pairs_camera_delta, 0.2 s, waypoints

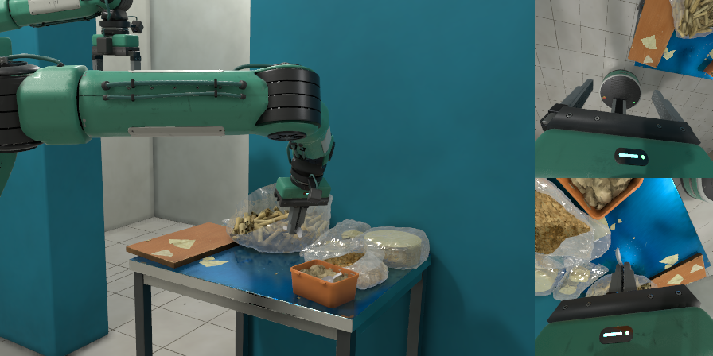R 60 112 1366, -17 86 49, -94 1 -34, 3. L -360 -219 1460, -2 98 20, 84 13 -53, 110. Camera 1237, 2 -98 -20

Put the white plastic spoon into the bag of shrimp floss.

R: position x=+49 y=-11 z=-15 rotation rx=-4.1 ry=+29.1 rz=+5.2 grip=+2 | L: position x=+0 y=+0 z=+0 rotation rx=+0.0 ry=+0.0 rz=-0.1
